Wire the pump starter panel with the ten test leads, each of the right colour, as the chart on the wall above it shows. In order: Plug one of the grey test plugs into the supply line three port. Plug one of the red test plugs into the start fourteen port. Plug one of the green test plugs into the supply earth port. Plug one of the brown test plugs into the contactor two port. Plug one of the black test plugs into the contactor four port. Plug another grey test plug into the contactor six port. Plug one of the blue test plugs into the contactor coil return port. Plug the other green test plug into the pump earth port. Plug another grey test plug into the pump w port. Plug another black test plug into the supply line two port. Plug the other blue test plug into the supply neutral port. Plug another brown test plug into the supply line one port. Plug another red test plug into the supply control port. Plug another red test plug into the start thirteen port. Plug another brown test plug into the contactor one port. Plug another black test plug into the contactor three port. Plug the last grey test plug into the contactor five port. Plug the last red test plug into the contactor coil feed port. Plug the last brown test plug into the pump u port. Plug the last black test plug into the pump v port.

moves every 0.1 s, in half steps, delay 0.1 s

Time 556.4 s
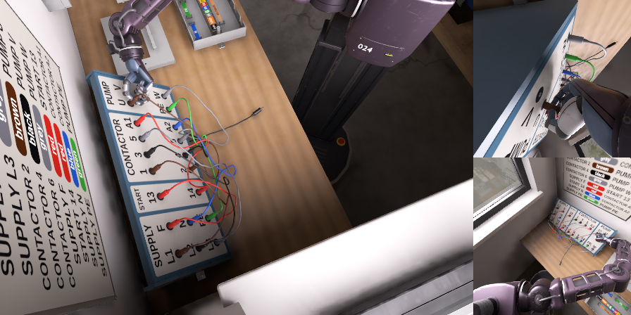C570 R440695360471514405573567487001t513532589i515553592m505538552r491537547l482536542e493641426

Rt500494500i499505499
Rt501491502i500504499m500499504r500500502l500499503
Rt501493502m500498506r500499504l501498505
Rt501497501i500499500m500499505r500498506l500499503
Rm500500505l500499504
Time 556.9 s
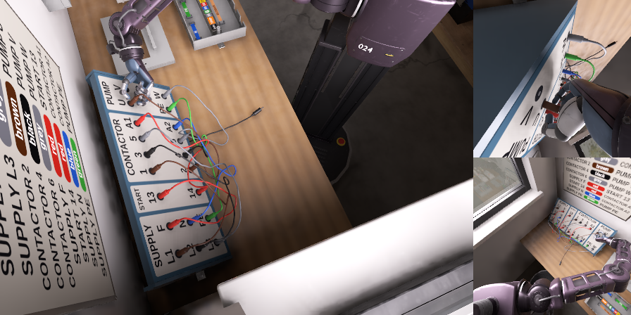C570 R440695360471513405573567487011t514523591i515558591m505537557r492536550l482534546e493641426

R507498500m500500502r500499503l500499503
Rm500500503r500499504
R508498498i500499500m500500504r500499504l501499502
R509496501r500499504
R512494508m499500504
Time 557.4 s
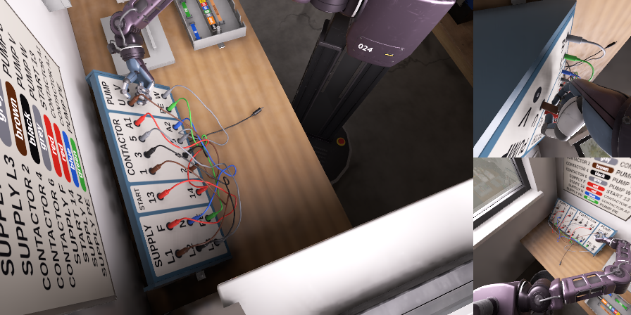C570 R441695360470514405573567487010t514524590i514556591m506536561r492534556l482533549e493641427

R517486514
R537466524m500500501r500500499
R557448530m500500499e536502591
R578446535
R592460532504502498500m500500499r500500499
